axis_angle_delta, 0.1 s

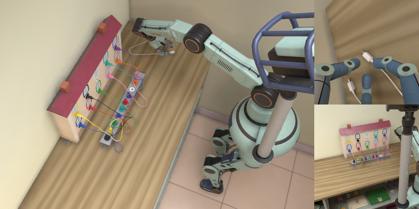R 514 -260 856, -50 -34 -80, 66 45 -60, 26, tips 0 -21 146, 18 10 146, -18 11 146. Base. Camera 185 946 2420, 14 -47 -87, -93 -36 4

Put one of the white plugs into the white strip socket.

position: -0.8 -0.7 -1.0; rotation: -0.27 0.15 -0.95 0.8; gripper: 2.6; thumb: 0.0 0.0 0.0; index: 0.0 0.0 0.0; middle: 0.0 0.0 0.0
base: 0.0 0.0 0.0
